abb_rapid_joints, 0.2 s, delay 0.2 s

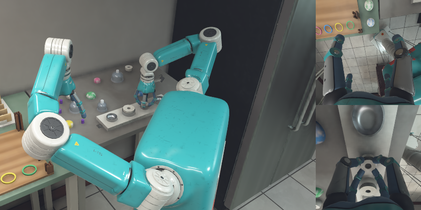R joints 80 117 -88 139 -83 70 119, 270 -433 41, 0 1 -100, -14 99 1, 29, tips 0 -22 123, 21 0 123, 0 20 123, -21 0 123. L joints 117 42 -67 85 -62 107 -15, 412 76 301, 0 0 -100, 0 -100 0, 126, tips 0 73 123, 73 0 123, 0 -73 123, -73 0 123. Torso joints 360. Base. Camera -78 954 1023, 17 -81 -57, -96 -27 10
T_ROB_R: MoveAbsJ [80.1,117.1,-88.4,138.6,-82.9,69.9,118.6], vmax, fine, tool0;
T_ROB_R: g_MoveTo 28.5;
T_ROB_R: Set_thumb [0.0,-21.5,123.2];
T_ROB_R: Set_index [21.1,0.0,122.8];
T_ROB_R: Set_middle [0.0,20.4,123.3];
T_ROB_R: Set_ring [-21.1,0.0,122.7];
T_ROB_L: MoveAbsJ [117.4,41.9,-66.5,85.3,-61.8,106.8,-14.6], vmax, fine, tool0;
T_ROB_L: g_MoveTo 126.1;
T_ROB_L: Set_thumb [0.0,72.7,123.1];
T_ROB_L: Set_index [72.8,0.0,123.1];
T_ROB_L: Set_middle [0.0,-72.8,123.1];
T_ROB_L: Set_ring [-72.8,0.0,123.1];
Set_torso [359.8];
Set_base [0.0,0.0,0.0];

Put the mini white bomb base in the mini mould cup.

T_ROB_R: MoveAbsJ [80.9,117.7,-87.4,138.6,-81.5,71.3,118.1], vmax, fine, tool0;
T_ROB_R: g_MoveTo 36.7;
T_ROB_R: Set_thumb [0.0,-26.7,122.6];
T_ROB_R: Set_index [26.3,0.0,122.4];
T_ROB_R: Set_middle [0.0,24.9,122.9];
T_ROB_R: Set_ring [-24.7,0.0,123.0];
Set_base [0.2,0.0,0.0];
